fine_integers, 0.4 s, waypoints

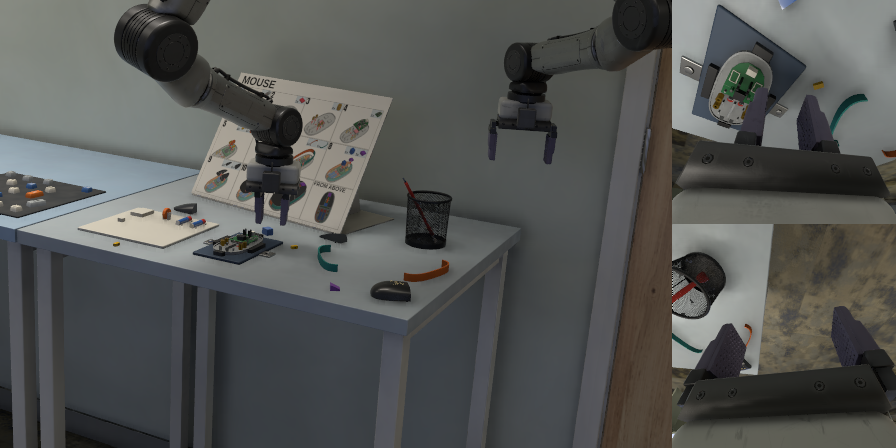R 54 -265 197, 0 0 -100, -43 -90 0, 94. L 173 183 61, 0 0 -100, -41 -91 0, 34. Base. Camera -1479 734 542, 89 -37 -27, -36 -93 6
5445,-26501,19729,30580,-6983,-21,9400,17347,18271,6088,-30710,6577,6,3422,0,0,0

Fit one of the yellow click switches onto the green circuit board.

5439,-26490,19721,30586,-6983,-18,9400,14213,14231,5733,-31379,-1447,22,3422,15,26,-4
